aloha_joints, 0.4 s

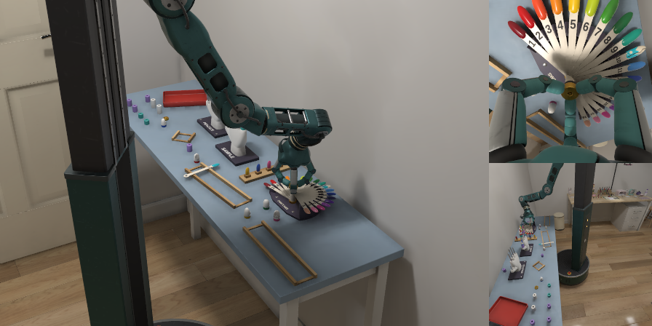R joints -30 20 56 33 -99 55, 359 231 834, 1 1 -100, 90 -44 1, 20, tips 0 -18 135, 16 9 136, -16 9 136. Torso joints 837. Base. Camera 444 -1397 1870, -12 85 -50, 99 14 -1
[-0.529, 0.346, 0.981, 0.574, -1.721, 0.957, 0.13, 0.000, -0.018, 0.135, 0.016, 0.009, 0.136, -0.016, 0.009, 0.136, 0.837, 0.000, 0.000, 0.000]

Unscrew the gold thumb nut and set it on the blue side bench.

[-0.665, 0.521, 0.677, 0.107, -1.888, 0.161, 0.03, 0.000, -0.010, 0.131, 0.004, 0.002, 0.127, -0.004, 0.003, 0.128, 0.837, 0.000, 0.000, 0.000]
